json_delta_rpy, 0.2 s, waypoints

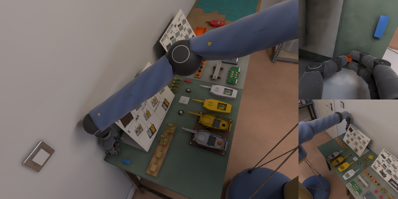R 974 17 26, 5 -10 -99, 1 100 -9, 3, tips 0 -13 175, 15 13 177, -15 12 178. Base. Camera 541 371 979, 26 -57 -78, -96 -24 -15

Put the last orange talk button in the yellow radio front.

{"arm": {"position": {"x": -3.0, "y": 12.3, "z": -1.2}, "rotation": {"roll": 1.9, "pitch": 1.1, "yaw": 0.0}, "grip": 0.00, "thumb": {"thumb_x": 0.0, "thumb_y": 1.2, "thumb_z": -0.3}, "index": {"index_x": 0.0, "index_y": -0.1, "index_z": 0.0}, "middle": {"middle_x": 0.0, "middle_y": -2.1, "middle_z": -1.1}}}
